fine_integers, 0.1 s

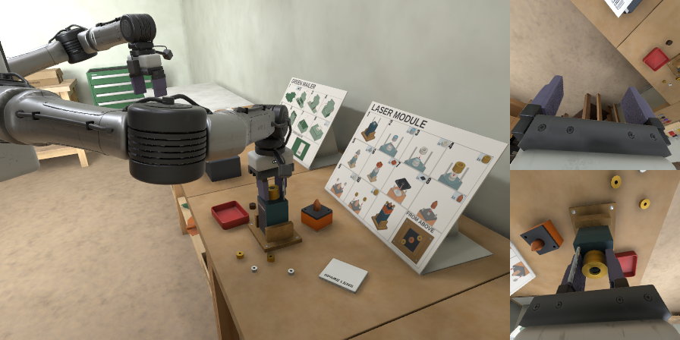R 433 -530 125, 0 0 -100, -90 43 0, 34. L 441 -81 330, 0 0 -100, 0 -100 0, 94. Base. Camera -128 -963 495, 69 60 -40, 63 -77 -6
43264,-53033,12550,-16796,26543,40,3446,44099,-8059,33037,31415,6,0,9400,0,0,0

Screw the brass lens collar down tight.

43345,-52985,12551,-19372,24729,41,4946,44127,-8041,33044,31417,5,4,9400,5,6,0
